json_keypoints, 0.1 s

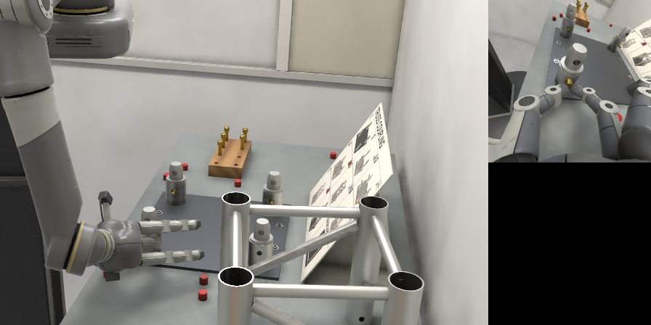R 187 -255 54, 38 79 -49, 92 -29 26, 4, tips 0 -15 176, 30 123 159, 0 12 178, -30 125 156. Base. Camera 238 -1446 775, 12 91 -41, 99 -11 4
{"arm": {"points": [141.1, -349.7, 112.7, 176.1, -251.9, 51.4, 198.1, -258.8, 57.5], "thumb": [0.0, -14.8, 175.8], "index": [30.3, 122.6, 159.0], "middle": [0.0, 12.4, 178.2], "ring": [-30.3, 125.0, 156.4]}, "base": [0.0, 0.0, 0.000]}

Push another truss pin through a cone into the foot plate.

{"arm": {"points": [141.8, -348.5, 112.4, 176.1, -250.5, 51.0, 199.4, -257.8, 57.5], "thumb": [0.0, -14.9, 176.0], "index": [30.3, 125.5, 156.7], "middle": [0.0, 12.8, 178.3], "ring": [-30.3, 124.4, 156.5]}, "base": [0.2, 0.0, 0.000]}
